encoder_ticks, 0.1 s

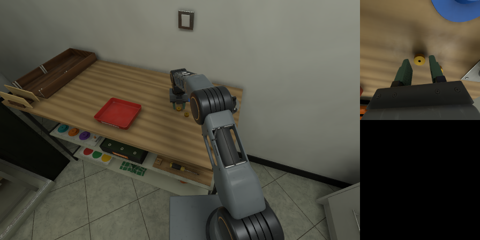R joints -14 56 61 0 62 -166, 642 147 40, 2 0 -100, 1 -100 0, 40. Torso joints 477. Base. Head -2 50. Camera 17 164 661, 64 -2 -77, -4 -100 0
1886,2682,2743,2045,2752,156,40,477,0,0,2048,2025,2617

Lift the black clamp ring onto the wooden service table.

1895,2567,2868,2025,2687,178,40,477,0,0,2048,2027,2617
